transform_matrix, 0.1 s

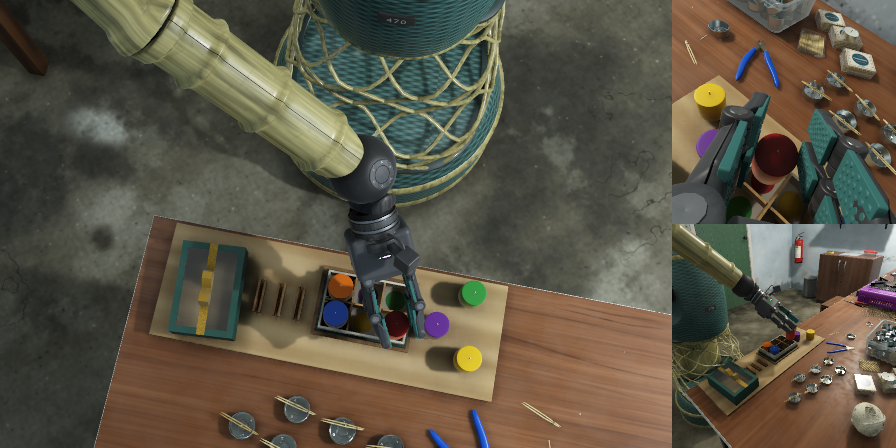R 675 66 123, 72 35 -60, 43 -90 -1, 36. Camera 823 3 1236, -24 -4 -97, -16 99 0
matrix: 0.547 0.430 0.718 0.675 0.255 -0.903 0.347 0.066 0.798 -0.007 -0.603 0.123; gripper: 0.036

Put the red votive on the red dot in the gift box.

matrix: 0.550 0.429 0.717 0.672 0.257 -0.903 0.344 0.064 0.795 -0.004 -0.607 0.122; gripper: 0.032
